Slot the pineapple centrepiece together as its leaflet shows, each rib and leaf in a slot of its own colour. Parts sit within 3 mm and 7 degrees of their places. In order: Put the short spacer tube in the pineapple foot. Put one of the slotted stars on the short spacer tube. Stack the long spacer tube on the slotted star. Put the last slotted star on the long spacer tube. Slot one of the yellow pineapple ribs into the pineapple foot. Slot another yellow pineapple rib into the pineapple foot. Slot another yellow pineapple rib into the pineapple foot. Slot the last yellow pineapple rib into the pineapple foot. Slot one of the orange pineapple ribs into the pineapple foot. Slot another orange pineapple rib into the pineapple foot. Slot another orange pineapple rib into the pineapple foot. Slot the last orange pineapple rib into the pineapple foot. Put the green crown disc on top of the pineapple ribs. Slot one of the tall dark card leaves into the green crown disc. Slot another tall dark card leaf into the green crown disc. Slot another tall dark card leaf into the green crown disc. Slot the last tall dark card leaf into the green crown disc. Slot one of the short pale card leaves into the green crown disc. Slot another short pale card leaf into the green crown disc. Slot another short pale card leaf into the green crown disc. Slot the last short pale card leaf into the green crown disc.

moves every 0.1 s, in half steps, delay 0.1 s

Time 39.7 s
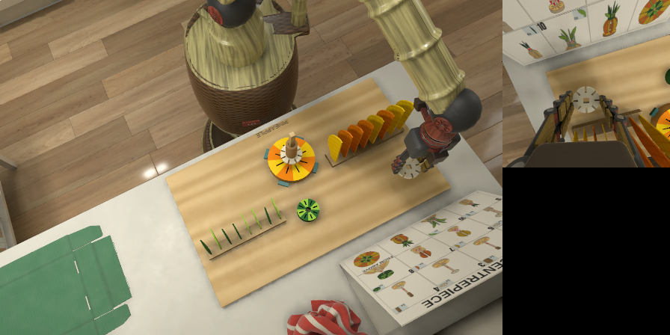C570 R577726331501600499402501478056e511604395

R412410518501492502500
R399424521501490502500
R391434523501490502500
R384446523501490502500
R382456525501488502500
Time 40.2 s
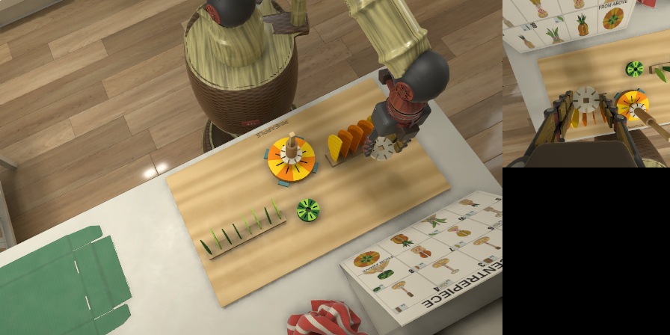C570 R553704336501600499404501471056e491592409

R379466526501488502500
R377474526499488502500
R380482524499488502500
R389490523501490504500
R406500519501492504500
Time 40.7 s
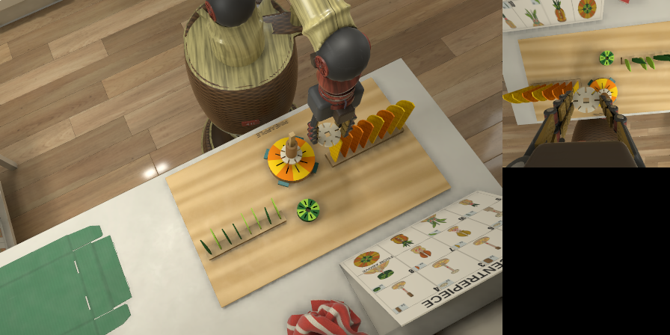C570 R522696341502600499408502460056e474587426

R426508516501492504500
R452512510
R474514506499498502500
R489510503
hold
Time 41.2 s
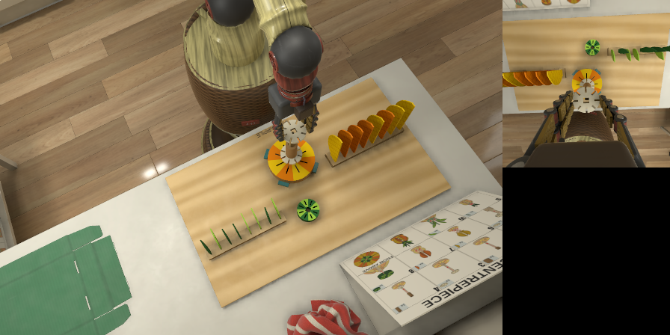C570 R506699344501600500410500456056e470587432

hold
hold
R497504503
R497514503
R498518501
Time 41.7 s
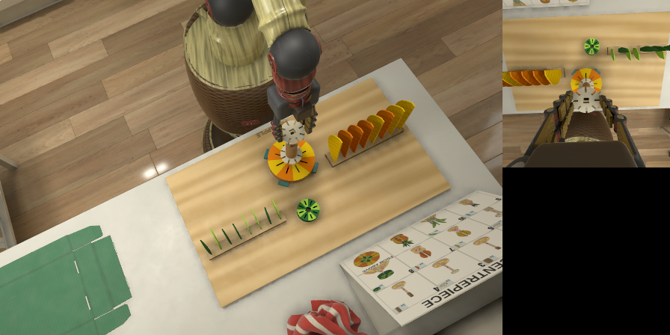C570 R506701345500600500410500456056e470587432

R498518501
R497528503
R498542501
R498550501
R498548501
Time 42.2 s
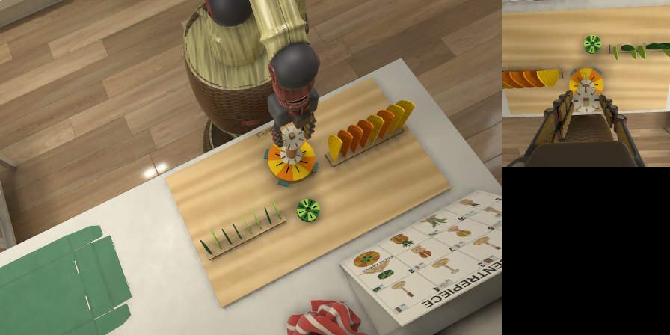C570 R506709344500600500410500456056e471588429

R497536503
R497520503
R497506503
hold
R499498502
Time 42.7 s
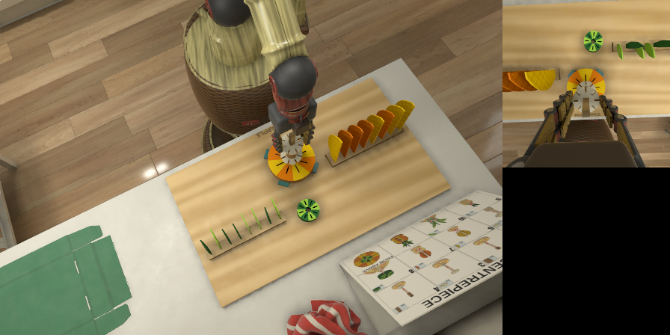C570 R506717345501600499410500456056e473589425

hold
R498498501500500500513
hold
hold
hold
hold
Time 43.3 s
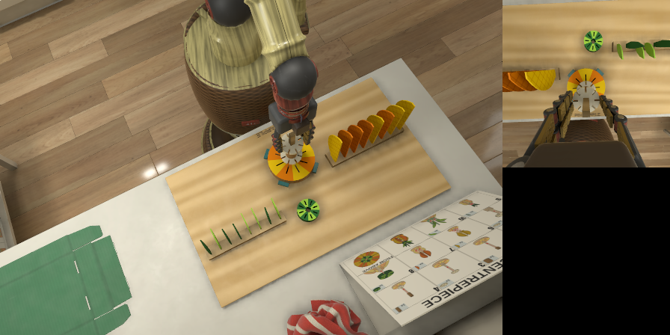C570 R506717345500600499410500456059e473589425

hold
R498494501
R498474501
R498452501
R499436502
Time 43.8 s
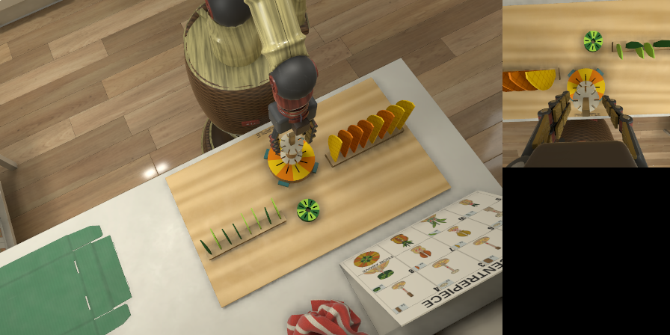C570 R506715344500600499410500456069e472589426

R499432502
R498446501
R498464501
R498482501
hold
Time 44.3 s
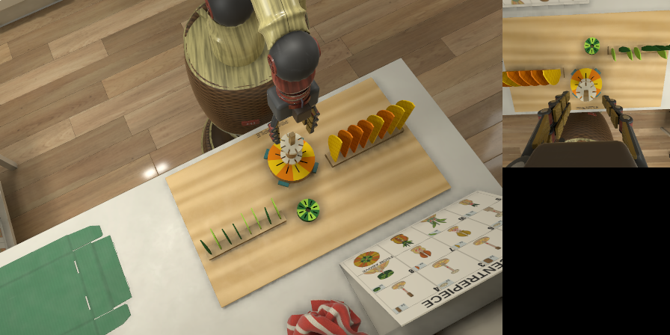C570 R506701345501600499410500456069e470587432

hold
hold
hold
R505488503500488500460
R513478505502472501460
R526478511503450503460
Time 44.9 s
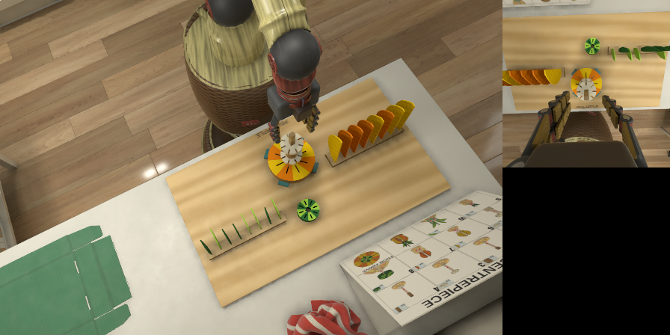C570 R506700345500600500412500453069e470587432

R539484516505430505500
R547490517505418505460
R547492517505414505460
R545494518503414505461
R547494518500414506500
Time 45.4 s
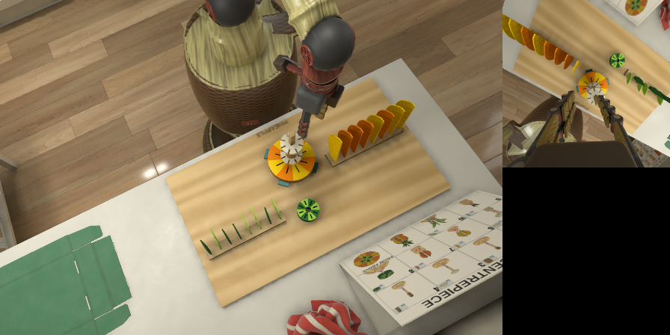C570 R517697348495600502457499410043e472587430

R547496517500414506500
R547496517500414506500
R547498517498414506500
R547498517497412505500
R547500517497412505500
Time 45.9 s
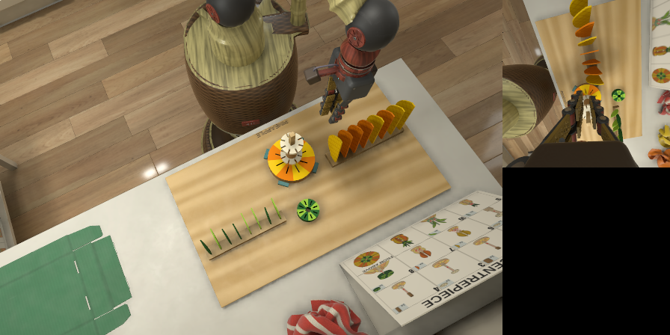C570 R530696352489599495535499407013e474587428

R547500517497414503500
R549502517495414503500
R549502517494414500500
R549504517494412500500
R547506517492414498500
